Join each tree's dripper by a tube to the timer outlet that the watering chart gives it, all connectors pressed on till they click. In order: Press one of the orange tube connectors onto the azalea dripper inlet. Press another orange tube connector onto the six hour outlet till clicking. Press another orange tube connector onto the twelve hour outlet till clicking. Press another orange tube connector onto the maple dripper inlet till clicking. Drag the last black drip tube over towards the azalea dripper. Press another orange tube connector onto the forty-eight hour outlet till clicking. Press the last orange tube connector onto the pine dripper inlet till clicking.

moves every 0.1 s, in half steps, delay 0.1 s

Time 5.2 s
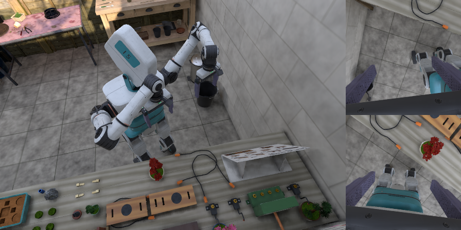C556 R474706387500600500423500436128e424673342 L536710438500600500423500436128e528661511

B500500581
B500500579
B500500576
B500500572
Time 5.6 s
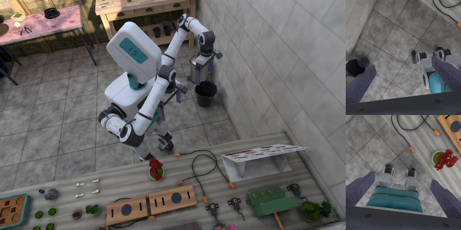C556 R485706399500600500439500421128e450673345 L535710462500600500439500421128e509661534

B500500568
B500500563
B500500558
B500500552
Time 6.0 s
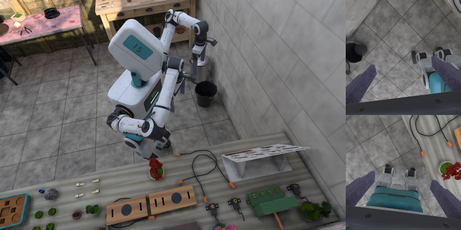C556 R495706414500600500460500408128e471673352 L528710488500600500460500408128e489661549

B500500545
B500500537
L502500498 B500500529
B500500521
